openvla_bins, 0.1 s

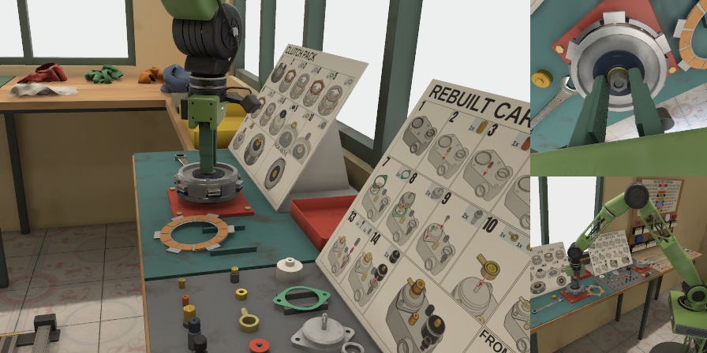R -103 -13 879, -3 94 33, -7 33 -94, 25. Base. Camera 1154, 4 -94 -33

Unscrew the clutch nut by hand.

128 128 128 125 157 139 61 128 128 128
